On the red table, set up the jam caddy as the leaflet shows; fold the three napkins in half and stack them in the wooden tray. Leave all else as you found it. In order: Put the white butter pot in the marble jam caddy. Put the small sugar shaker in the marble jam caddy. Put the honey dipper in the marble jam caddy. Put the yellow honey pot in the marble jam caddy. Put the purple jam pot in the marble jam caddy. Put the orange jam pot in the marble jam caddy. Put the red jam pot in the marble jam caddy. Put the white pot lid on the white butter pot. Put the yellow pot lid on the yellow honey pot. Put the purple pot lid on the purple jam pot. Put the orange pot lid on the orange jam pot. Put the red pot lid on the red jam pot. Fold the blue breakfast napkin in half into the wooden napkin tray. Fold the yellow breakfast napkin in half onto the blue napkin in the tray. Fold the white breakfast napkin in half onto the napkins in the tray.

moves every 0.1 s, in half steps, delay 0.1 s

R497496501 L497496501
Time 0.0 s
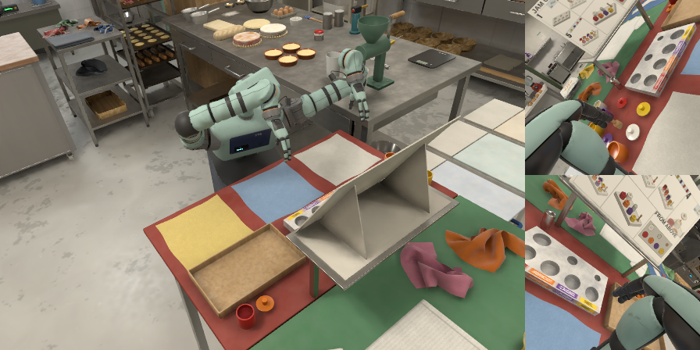C538 R505694524500600500532500405080t513490603i518589604m503590605e425669538 L579696583500600500468500595081t513510603i518411604m503410605e592698659

R496490502e500492504 L496488502
R496474507498500499500e493466519 L496474507498500499500e501484498
R494454510e492442530 L494458510e501468503
R494444510498500499500e493434533 L492444509498500499500e498450503
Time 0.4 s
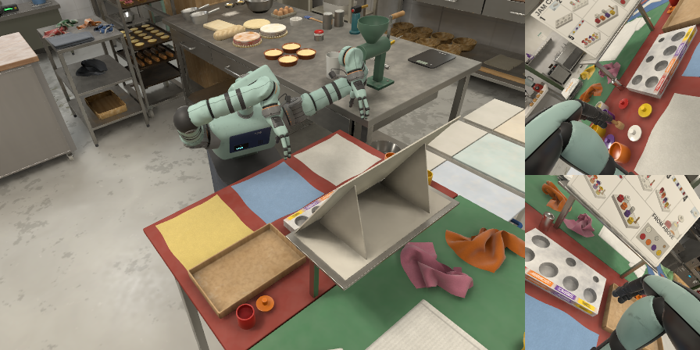C538 R504688525500600499532500405080t513490603i518589604m503590605e423661543 L579691583500600499468501595081t513510603i518411604m503410605e592694659

R496440507e497434533 L494438506e496444500
R497452501e499446525 L497450501e496448502
R498462496e500454516 L498462496e494450510
R499464495e500456516 L499462497e495450513
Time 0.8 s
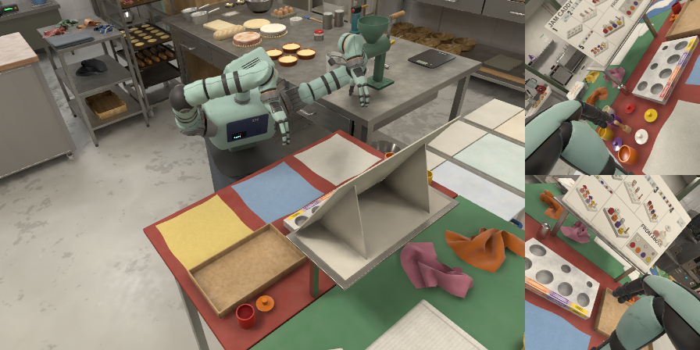C538 R504677526500600499532499405080t513490603i518589604m503590605e422648549 L579680584500600499468501595081t513510603i518411604m503410605e591682660

R498462499e502454517 L498460499e494450510
R497462501e503456515 L497460501e494450510
R498466499e504458514 L498464499500500500500e494448510
R498478496e504462509 L498474496e495452513
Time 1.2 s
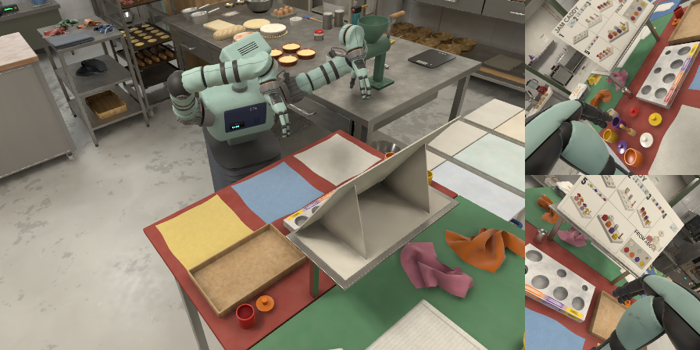C538 R504669525500600499532499405080t513490603i518589604m503590605e422637553 L579671584500600499468501595081t513510603i518411604m503410605e590671663

R499492495502500501500e504476505 L499488495e497468510
R499500495e504492500 L499498497500500500500e499488502
R499500497 Le500500496
L497496501500500500500
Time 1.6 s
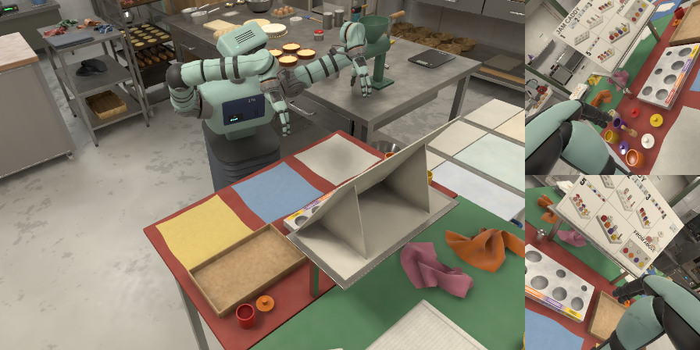C538 R505669524499600500532501405080t513490603i518589604m503590605e422634554 L579671583500600500468500595081t513510603i518411604m503410605e589667664

L496494502
hold
B504498504
B515493514
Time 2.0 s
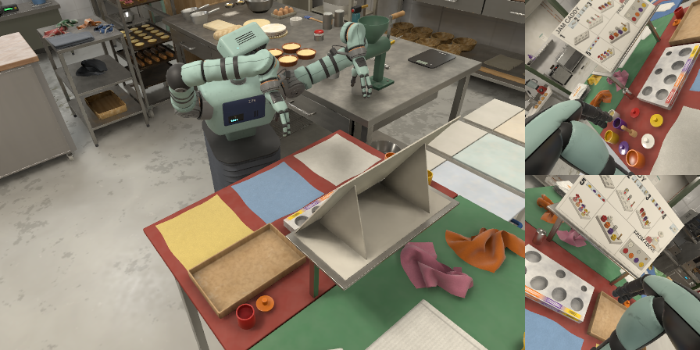C538 R505668524499600500533500406080t513490603i518589604m503590605e423634553 L579671583500600500467500595081t513510603i518411604m503410605e589667664

B527488525
B538484535
B547481543
B553479548
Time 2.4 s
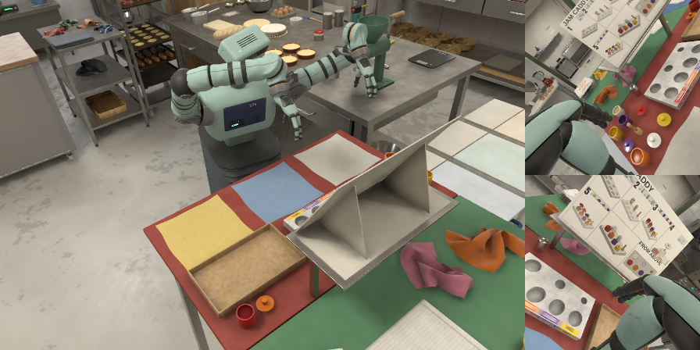C538 R517669512499600500542500409080t513490603i518589604m503590605e432634533 L585671578500600500458500591081t513510603i518411604m503410605e586667660

B554478549
B552479547
B547481542
B538484535
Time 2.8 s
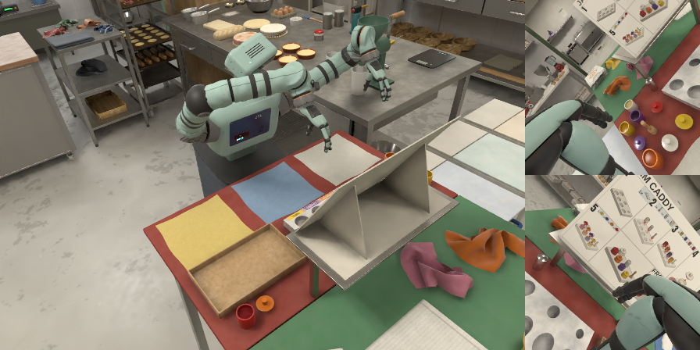C538 R536669497499600500555500416080t513490603i518589604m503590605e449634506 L594671572500600500445500584081t513510603i518411604m503410605e583667654

B526489525
B514494512
hold
hold
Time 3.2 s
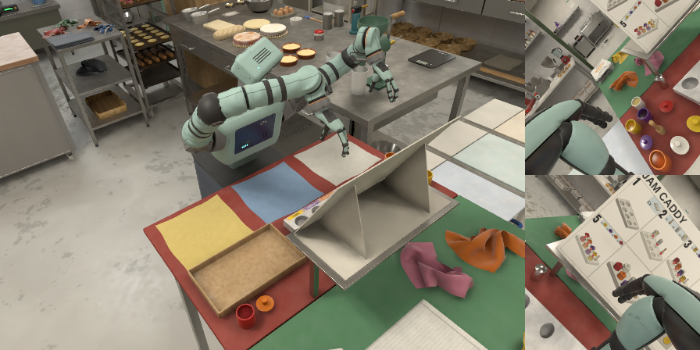C538 R542669493499600500559500419080t513490603i518589604m503590605e455633498 L596671571500600500441500581081t513510603i518411604m503410605e582668653

hold
hold
hold
hold
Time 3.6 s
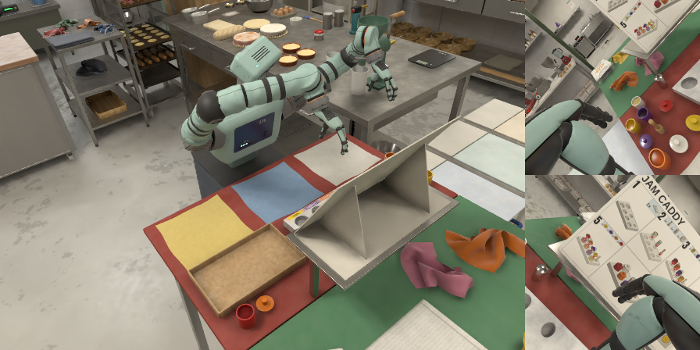C538 R542669493499600500559500419080t513490603i518589604m503590605e455634498 L596671571500600500441500581081t513510603i518411604m503410605e582667652

hold
hold
hold
R494498499
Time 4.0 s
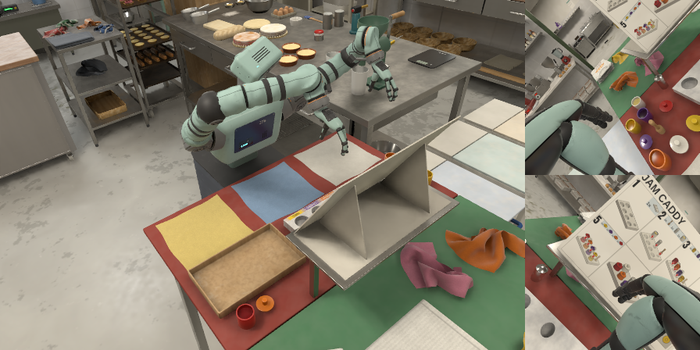C538 R542668494499600500559500419080t513490603i518589604m503590605e455634498 L596671571500600500441500581081t513510603i518411604m503410605e582667652

R483502490500502500500
R470504480500504500500
R456504472500506500500
R445506468500508500500
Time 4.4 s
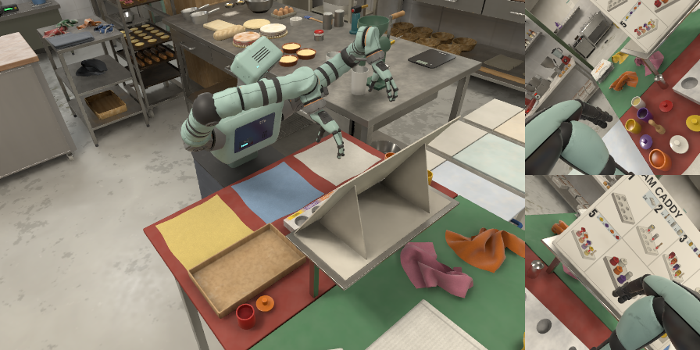C538 R536670489499600500556500417080t513490603i518589604m503590605e449634495 L596671571500600500441500581081t513510603i518411604m503410605e582667652

R435510460500510500500
R429512454500510500500
R426512452500510500500
R426512452502512501500
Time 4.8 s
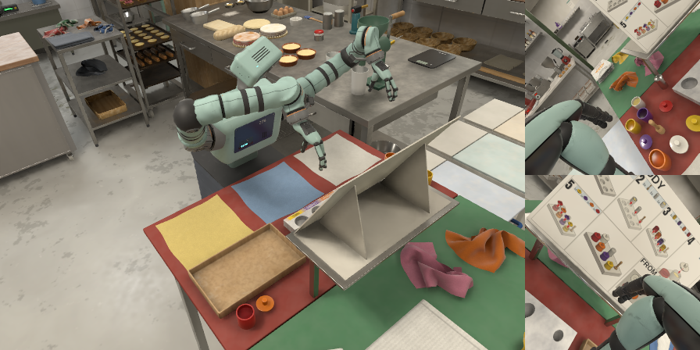C538 R522673480500600499550499413080t513490603i518589604m503590605e435635489 L596671571500600500441500581081t513510603i518411604m503410605e582667652

R427512451502512501500
R428514449500512500500
R431518448500512500500
R434520446499512502500
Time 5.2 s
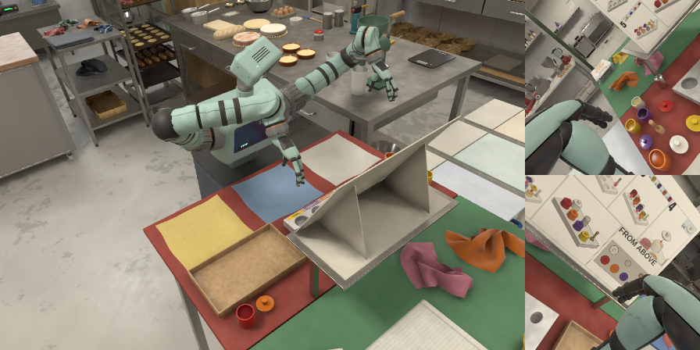C538 R506677468501600500542500409080t513490603i518589604m503590605e420640486 L596671571500600500441500581081t513510603i518411604m503410605e582667652

R437524441499510502500
R443526439502510501500t500502501i500498501m500498500
R447528437500512500500t500505501i500497501
R449530436500512500500t500502501i500498501m500498500
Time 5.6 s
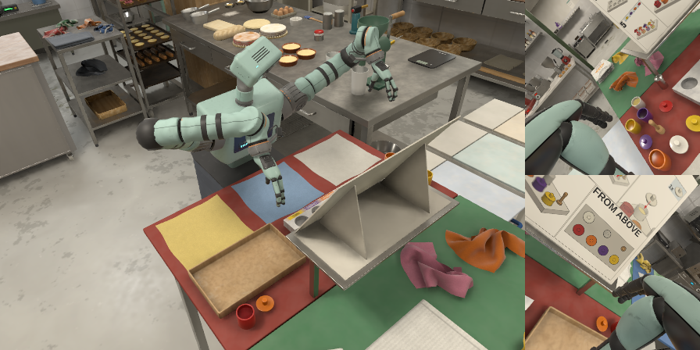C538 R493684454500600500534500406080t513492604i518587605m503588605e410645484 L596671571500600500441500581081t513510603i518411604m503410605e582667652

R455532434499510502500t500501500i500498500m500498500
R459534432499510502500t500501500i500497500m500497500
R464536431498512499500t500505501i500499500m500499500
R467538430498512499500t500510502i500498501m500498501
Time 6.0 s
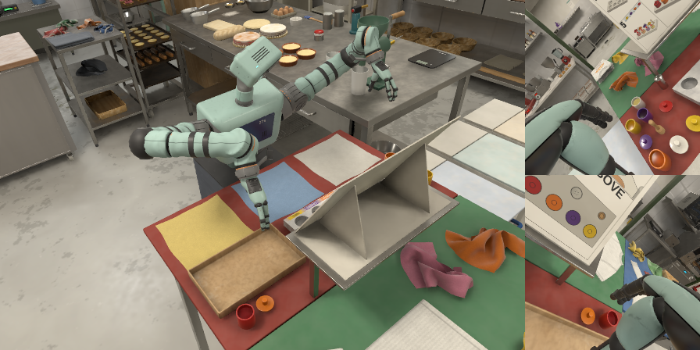C538 R484692439500600500526500403076t513494604i518581607m503586605e405651482 L596671571500600500441500581081t513510603i518411604m503410605e582667652

R468540431500510500500t500502500i500501499m500497500
R470540432500510500500t500505501i500501500
R471540430498510499500t500498499i500504499m500499500
R473538431497510501500t500500499i500498499m500496500
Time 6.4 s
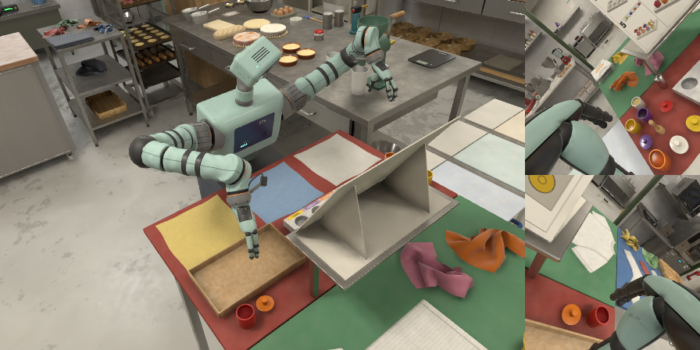C538 R478702423500600501518501402070t513500605i518583606m503583605e405656479 L596671571500600500441500581081t513510603i518411604m503410605e582667652

R475532439497508501500i500499499
R480528451498508499500i500498499
R484520463498506499500t500502500i500501500
R487514471498504499500t500507501i500497501m500498500
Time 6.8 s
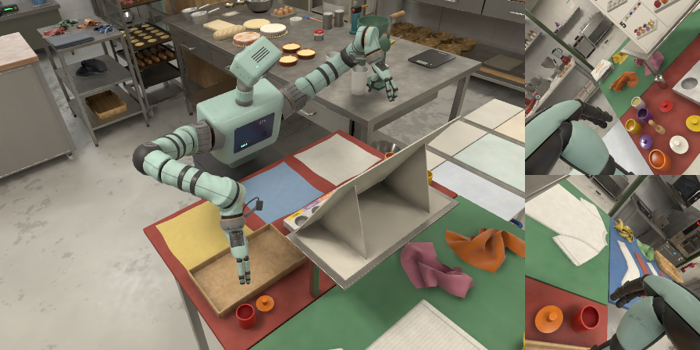C538 R473709411500600501512501401068t513500604i518581605m504580605e408660477 L596671571500600500441500581081t513510603i518411604m503410605e582667652

R491510479498504499500t500501500i500498500m500499500
R494506487t500499500
R496502495
R498498499
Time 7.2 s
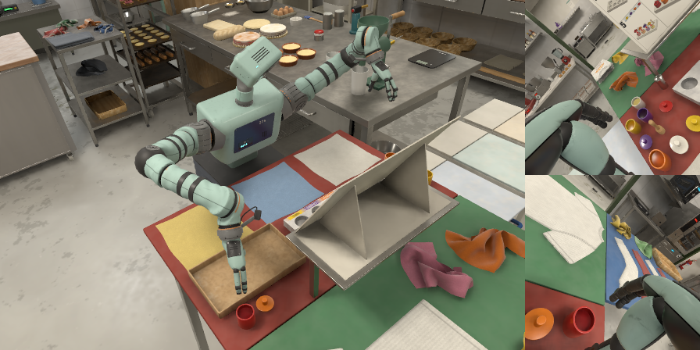C538 R472711408500600500511500401065t513501605i518579605m504579605e409662476 L596671571500600500441500581081t513510603i518411604m503410605e582667652

hold
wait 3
R496496502
R495494504
hold
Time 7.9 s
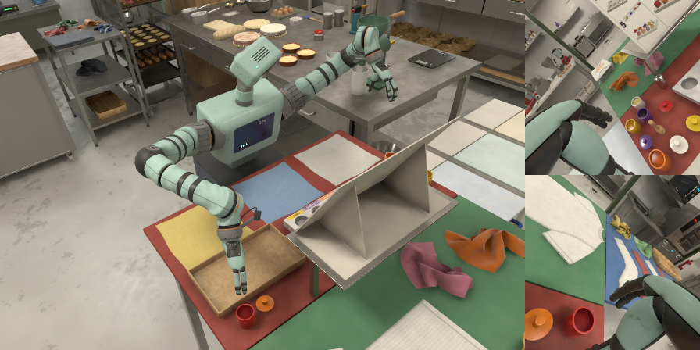C538 R472711408500600500511500401065t513501605i518579605m504579605e408661476 L596671571500600500441500581081t513510603i518411604m503410605e582667652

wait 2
L499498502
L505498503499498502500
L517500507496494502500
R499496502 L529504510494490503500
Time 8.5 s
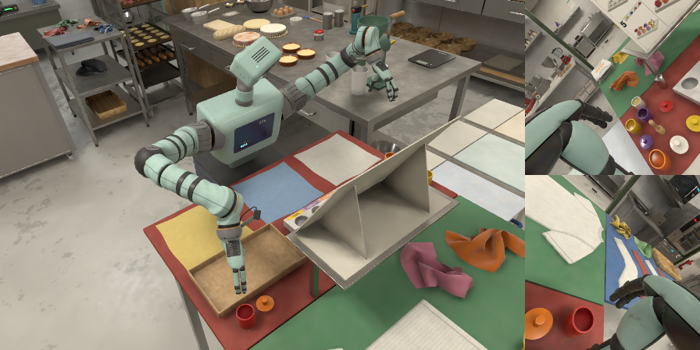C538 R471710408500600500511500401065t513501605i518579605m504579605e408661476 L597671571499600499440500580081t513510603i518411604m503410605e582668653

L539508513492486507500e507522504
L549514512491482508500e511530502
L558522511488480509500e512534500
L565532508486480513500e513540498
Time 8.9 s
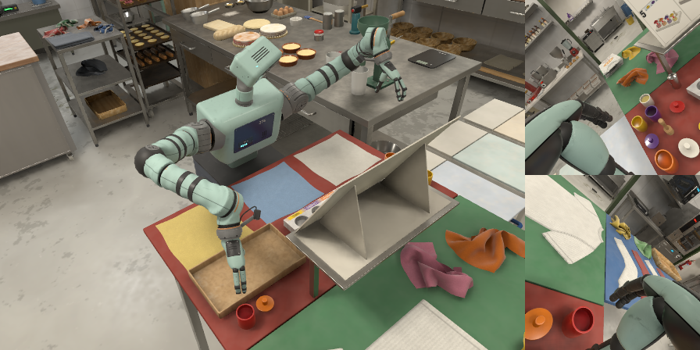C538 R472710408500600500511500401065t513501605i518579605m504579605e408661476 L607674573494600492431501572081t513510603i518411604m503410605e584675654

L566542499486480515500e518546489
L565552487489482515500e522546478
L562560473491484516500e524550470
Re506502497 L555568458493486517500e529550454
